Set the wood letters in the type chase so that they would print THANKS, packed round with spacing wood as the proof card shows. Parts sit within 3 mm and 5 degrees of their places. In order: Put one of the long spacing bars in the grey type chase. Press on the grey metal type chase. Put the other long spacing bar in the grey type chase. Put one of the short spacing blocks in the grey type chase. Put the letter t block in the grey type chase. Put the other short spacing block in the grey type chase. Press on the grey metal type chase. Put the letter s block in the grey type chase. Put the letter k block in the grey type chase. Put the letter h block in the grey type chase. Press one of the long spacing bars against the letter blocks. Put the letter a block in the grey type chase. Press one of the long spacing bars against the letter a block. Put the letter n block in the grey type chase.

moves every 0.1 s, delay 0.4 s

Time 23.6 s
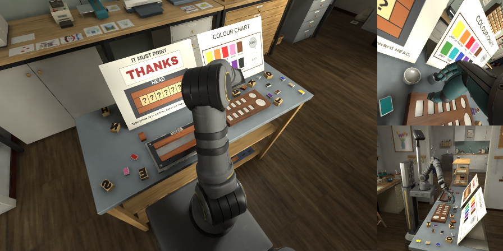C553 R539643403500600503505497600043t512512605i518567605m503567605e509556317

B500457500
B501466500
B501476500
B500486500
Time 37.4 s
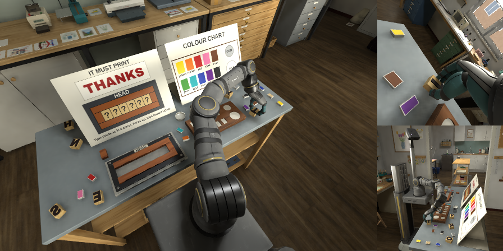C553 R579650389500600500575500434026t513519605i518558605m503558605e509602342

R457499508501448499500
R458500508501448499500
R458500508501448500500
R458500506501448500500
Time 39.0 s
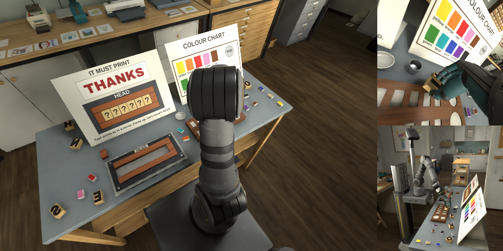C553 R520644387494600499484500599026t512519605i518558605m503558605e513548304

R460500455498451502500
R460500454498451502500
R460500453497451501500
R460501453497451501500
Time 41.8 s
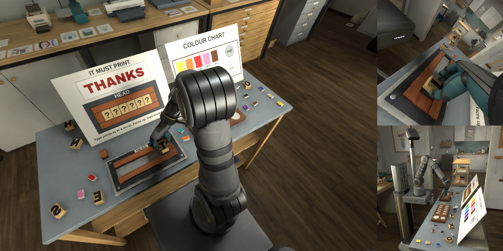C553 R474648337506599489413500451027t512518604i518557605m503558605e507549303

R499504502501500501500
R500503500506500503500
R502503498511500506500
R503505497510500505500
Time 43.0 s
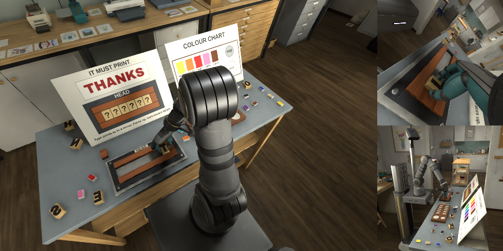C553 R474654338500600500412500453026t512519604i518557605m503558605e508549304

Rt500499500i500499500m500499500
Ri500501500m500501500
R500499501t500498500i500501500m500502500
R500496501t500498500i500502500m500503500
R500493501t500497500i500503500m500503500
R500488500t500495500i500507500m500506500
R497483500t501496500
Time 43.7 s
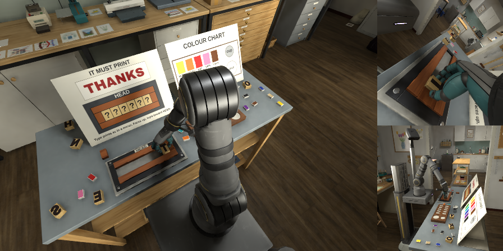C553 R475654338500600500412500453029t512517604i518559606m503560605e508548303

R481478500
R462478499
R441483498
R428491497500499500500e476507504
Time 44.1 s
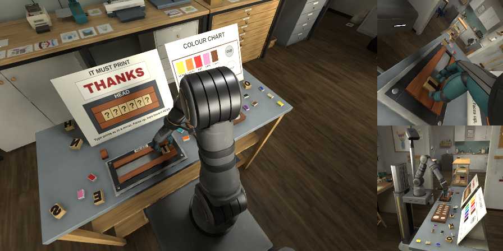C553 R474651338500600500412500453039t512513604i518565606m503565605e509547301

R420496496
R418499496500499501500
R418501496500499501500
R419504496
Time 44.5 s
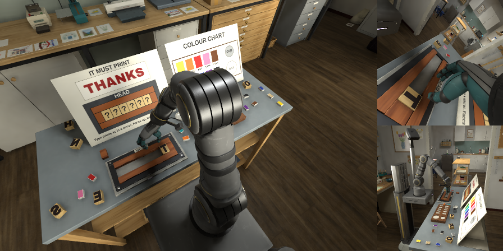C553 R457644338501600500412500452041t513512604i518566606m503566605e505547300

R426511496500499501500
R437519497
R458523499
R477521500
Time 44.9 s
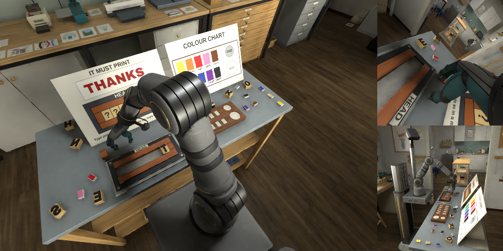C553 R428644336501600499413500451041t513512604i518566606m503566605e493554304

R492514500
hold
hold
hold
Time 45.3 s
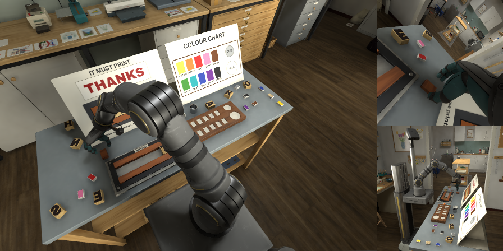C553 R411651335501600499413500450041t513512604i518566606m503566605e483563308

hold
R500505500t500506500i500495500m500495500
R500511500
R499516500i500494500m500495500
R500516500t500504500i500494500m500495500
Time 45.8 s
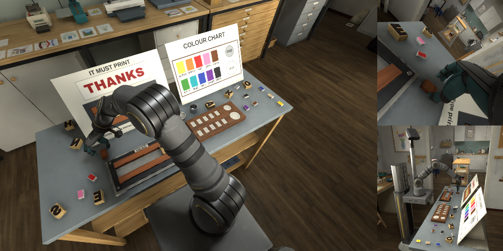C553 R410653335500600500413500451041t513512604i518566606m503566605e482563309

R500513500501499501500t500504500i500494500m500495500
R500509500i500494500m500495500e496504500
Rt500504500i500494500m500495500
R501501501500500500500t500504500i500498500m500495500
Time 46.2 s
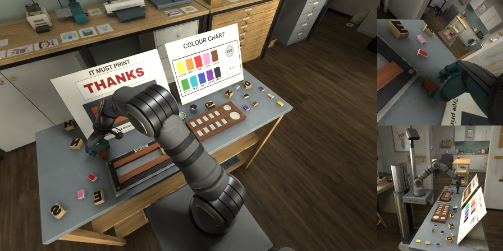C553 R410657335500600500413500451031t513518604i518561606m503561605e481566311

R501500501t500499500m500494500
Rt500502500i500496499m500499500
Rt500506498i499493498m500499498
R501499501i499494499m500500499
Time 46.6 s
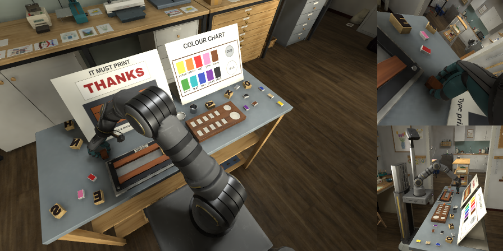C553 R410660335499600500414500450023t513520605i518555606m503556606e480566311

R501493501t500508499m500498499
R502484499
R508471494499500499500t501507499
R517463486498500499500i500494498
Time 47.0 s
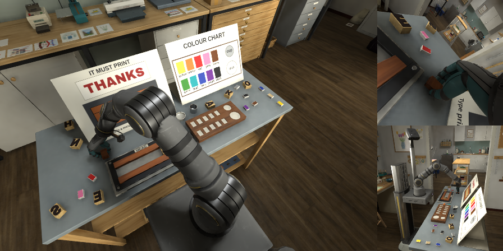C553 R410660335500600500413500450022t513520605i518554606m503555605e480567311

R533467473496500498500
R546478462494500497500
R551491458493500496500
R548500460493499496500
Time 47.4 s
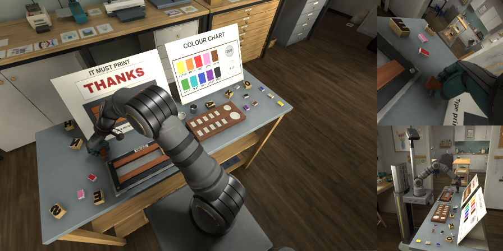C553 R411655335500600500413500450021t512520605i517554606m503555605e481564309

R535507471495499496500
R522510482
R510508492
hold
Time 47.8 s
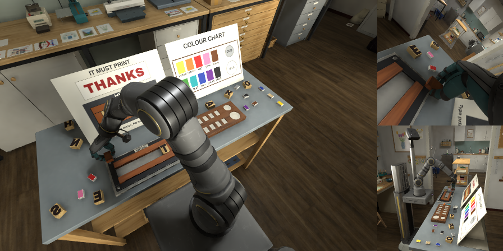C553 R426647322503600494413499450021t512520605i518553606m503554605e494551300

R501501500499500500500
hold
hold
R499504500499501499500
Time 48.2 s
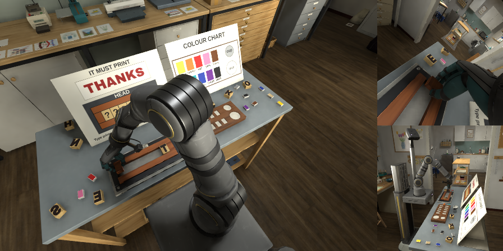C553 R434649315506599490414500450021t512520605i518553606m503554605e496550298

R498508499498502498500
R498510499
R499509500
R500506502
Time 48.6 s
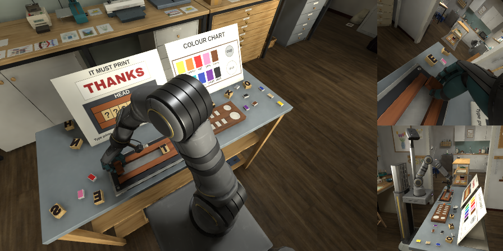C553 R434650315506599490414500450021t512520605i518553606m503554605e496550299

R499503502501500501500
R500502501506500504500
R501503498511500506500
R502506497510500505500
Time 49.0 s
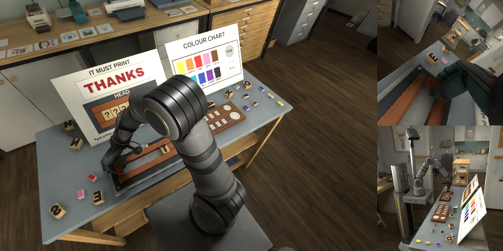C553 R433653314507599488413500451021t512520605i518553606m503554605e494552300

R501507497
R499506499
R497503499
R497501499
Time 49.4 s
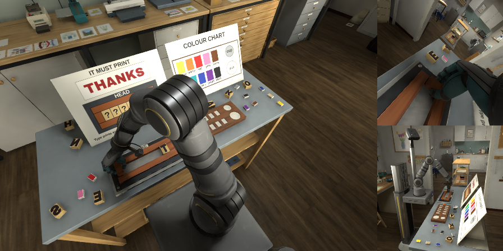C553 R433654314503600496413500451021t512520605i518553606m503554605e495550299

hold
hold
Ri500496500
hold
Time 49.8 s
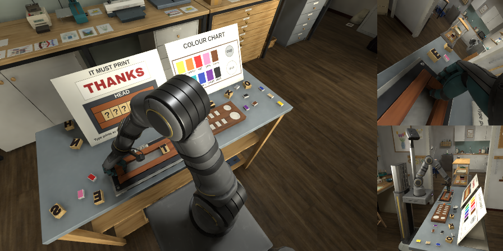C553 R432656314501600499413501451021t512520605i518553606m503554605e495551299

Rt501506499i500497499m500499500
R501500500t500502500i500499499
Rt500499500i500501499m500501500
R500499500t500499500i500501500
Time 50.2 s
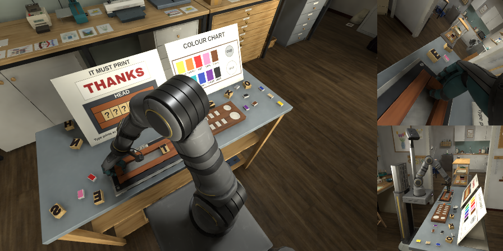C553 R432656314501600499413501451021t512520605i518553606m503554605e495551299

Rt500498500i500502500m500503500
R500496501t500498500i500503500m500503500
R501493501t500495500i500507500m500507500
R501488501t501491500i500513500m500512500
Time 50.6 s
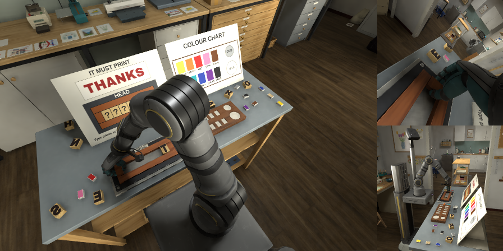C553 R432656314501600499413501451024t512518605i518554605m503555605e495551299

R499484499t501493500
R489477492500497501500t501496500
R477473483500493501500
R461477472500488501500
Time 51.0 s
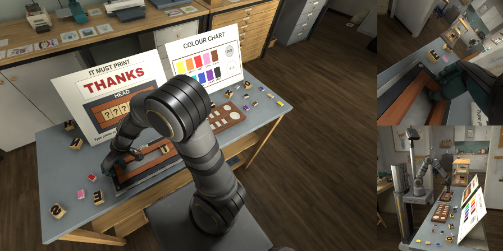C553 R432654314501600499413501451035t512514605i518561606m503561605e496550298

R449485463500485500500e475509494
R442494457501483500500
R440498455501483501500
R440501454500483501500
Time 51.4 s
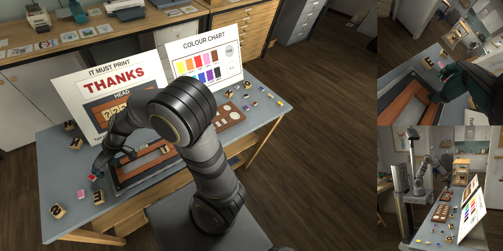C553 R425646309501600499416500445046t513510605i518568606m503568605e496549295

R441505456500483501500
R447512461500484501500
R457519468500487502500
R472521480500492502500
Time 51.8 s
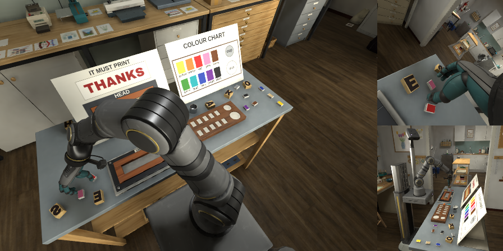C553 R404644293501600500429501429046t513510605i518568606m503568605e483555294

R486520490
R495512497
hold
hold
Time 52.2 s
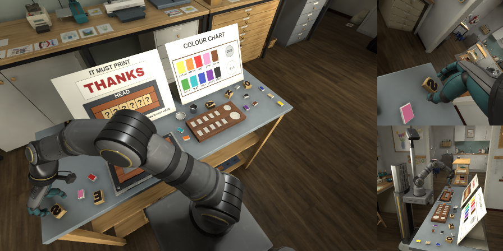C553 R388650281501600500442501418046t513510605i518568606m503568605e470567293

hold
hold
R501500501e500501506
Re502503514
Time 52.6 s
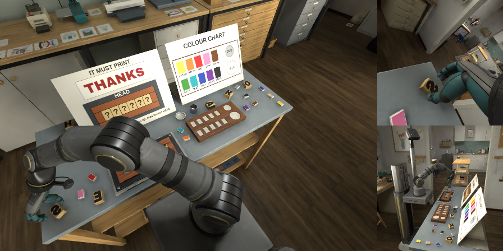C553 R387653280500600500443500418046t513510605i518568606m503568605e468569293

Re503505520
Re504506522
Re504507522
R500500501t500505500i500497500m501496500e503508521
R500503501499499500500t500507500i500495500m501495500e500509515
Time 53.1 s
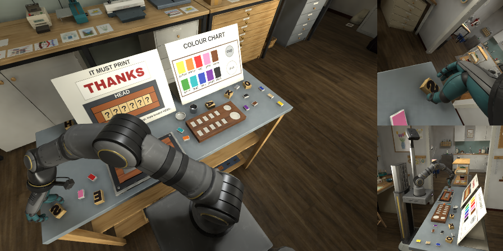C553 R387653280500600500443500418046t513510605i518568606m503568605e469570297

R500507501m500495500e498509509
R500510501t500506500i500494500m500495500
R500510501500499500500t500505500i500494500m500495500
R500508501t500505500i500494500m500495500
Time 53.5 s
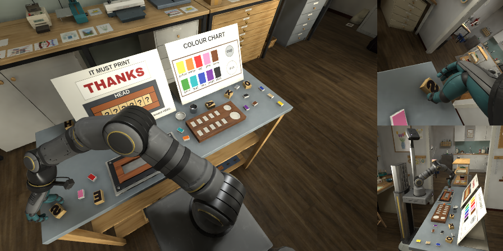C553 R387654280500600500443500418040t513513605i518566606m504566605e470573304

R501506501t500505500i500494500m500495500
Rt500503500i500494500m500495500
Rt500503499i500497499m500499499
Rt500507498i500496498m500499499
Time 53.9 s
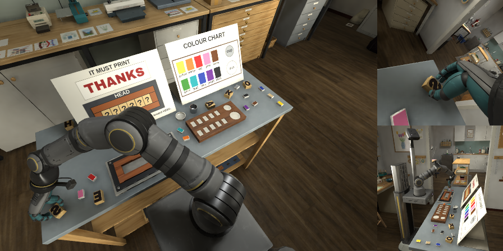C553 R386657280500600500444500417028t513519605i518559606m504560605e469575305

Rt500508498
hold
R500498500t500506499
R500492500
R501482501500502500500
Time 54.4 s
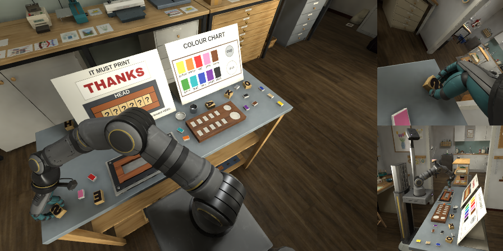C553 R386658281500600500444500417025t513520605i518558605m504558605e468576305

R504469505500509501500
R507461509500519501500
R511467514500532501500
R514479519501543500500
R516491522501549500500
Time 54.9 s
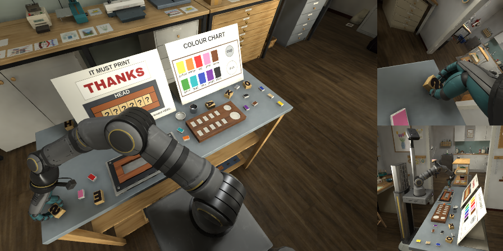C553 R387655281500600500443500418026t513520605i518558605m504559605e471572304

R516497523502551500500
R517499523502551500500
R516499522502550500500
R516498520502548501500
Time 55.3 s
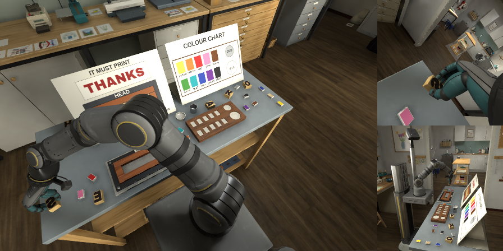C553 R390645285500600501416500446026t513520605i518558605m504559605e481558298

R516498519502546501500e504498439
R518497520502547500500e502505441
R520498522503549499500e499512442
R523497522503551499500t502506499i499496500e496518443
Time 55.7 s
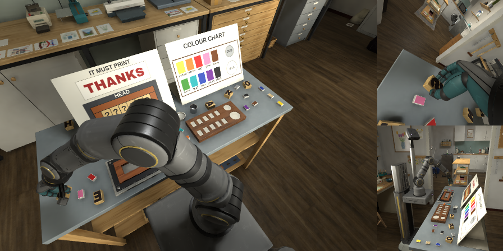C553 R396645293502600503400501505026t513520605i518558605m504559605e485552280

R524497521504552499500e494522449
R527497520503552498500e491524459
R529498519503552497500
R531499519502552497500
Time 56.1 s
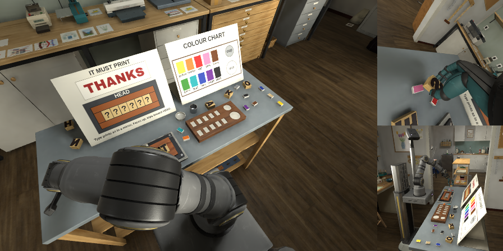C553 R403645300504600502419502559026t513520605i518558605m504559605e485554261

R533499518501552497500
R535500518500551497500
R536500517500551497500
R536500517500551497500t499506499
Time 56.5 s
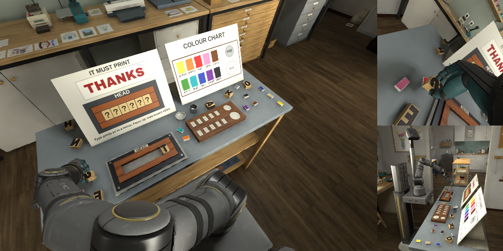C553 R412644307506600501469501595026t514520605i517558606m503559605e481562249

R536500517499551497500
R535502517499548498500
R533504515499544498500
R525507512499534498500
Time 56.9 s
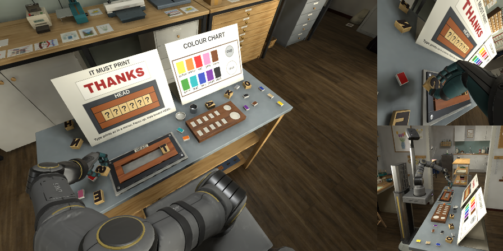C553 R424644313508600496531501595026t514520605i517558606m503559605e475568249

R517509508499522499500
R509508504499511499500
R504505502
hold
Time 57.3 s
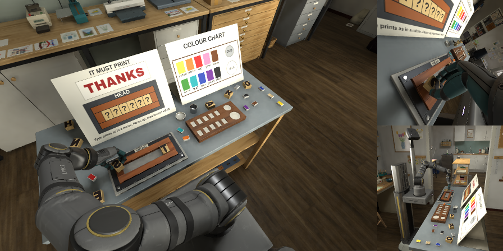C553 R436645318507599491578500563026t513520605i517558606m503559605e469572255

hold
R501499501500500500500
hold
hold
